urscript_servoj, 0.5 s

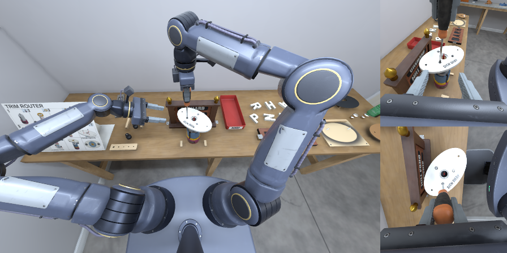R joints -16 33 36 73 -32 95 -43, 435 -10 368, 1 0 -100, -100 -6 -1, 29. L joints 72 42 88 116 -5 43 109, 406 102 290, 16 -87 -47, -98 -18 -1, 60. Torso joints 587. Base. Head -3 56. Camera 43 -3 728, 55 -3 -83, -6 -100 0
servoj([-0.2790, 0.5713, 0.6204, 1.2740, -0.5542, 1.6619, -0.7482]) # right
rq_move(188) # right
servoj([1.2568, 0.7325, 1.5388, 2.0296, -0.0847, 0.7494, 1.9041]) # left
rq_move(115) # left
set_torso([0.587])
set_base([0.000, 0.000, 0.0000])
set_head([-0.0561, 0.9825])

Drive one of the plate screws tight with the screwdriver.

servoj([-0.3930, 0.5510, 0.4250, 1.2601, -0.4641, 1.6262, 0.2486]) # right
rq_move(255) # right
